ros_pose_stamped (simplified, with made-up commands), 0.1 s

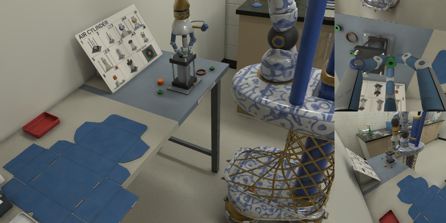R 390 188 1019, 0 1 -100, 34 94 0, 19, tips 0 -16 146, 16 9 146, -15 8 146. Base. Camera -215 1106 1580, 49 -62 -61, -82 -56 -10
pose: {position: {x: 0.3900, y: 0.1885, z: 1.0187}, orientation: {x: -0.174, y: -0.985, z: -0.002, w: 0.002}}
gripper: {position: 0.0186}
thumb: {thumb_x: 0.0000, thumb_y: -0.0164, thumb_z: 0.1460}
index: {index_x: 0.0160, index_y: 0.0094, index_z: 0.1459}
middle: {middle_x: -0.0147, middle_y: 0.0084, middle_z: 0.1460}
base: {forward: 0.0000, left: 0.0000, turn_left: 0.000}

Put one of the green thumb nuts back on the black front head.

pose: {position: {x: 0.3973, y: 0.1725, z: 1.0111}, orientation: {x: -0.177, y: -0.984, z: 0.002, w: 0.002}}
gripper: {position: 0.0040}
thumb: {thumb_x: 0.0000, thumb_y: -0.0088, thumb_z: 0.1431}
index: {index_x: 0.0062, index_y: 0.0038, index_z: 0.1414}
middle: {middle_x: -0.0050, middle_y: 0.0030, middle_z: 0.1412}
base: {forward: 0.0001, left: 0.0000, turn_left: 0.000}
